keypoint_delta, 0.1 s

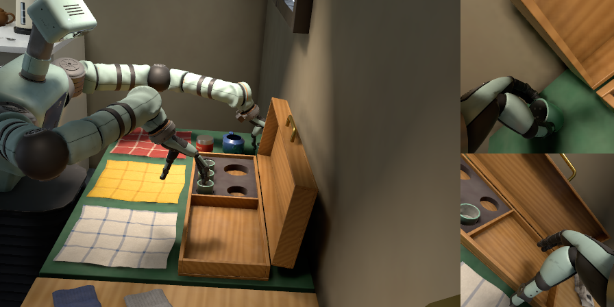R -70 549 1104, 0 100 0, 100 0 1, 81, tips 13 -10 103, 18 89 104, 3 90 105. L 161 660 1598, 0 100 0, -99 0 -11, 38, tips 13 -13 104, 17 -64 105, 3 -65 105. Base. Camera 1483, 3 40 92, 100 -8 0

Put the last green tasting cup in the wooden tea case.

R500500500 L500491500514500502485500499t501486497i500510498m500505499 B500500500
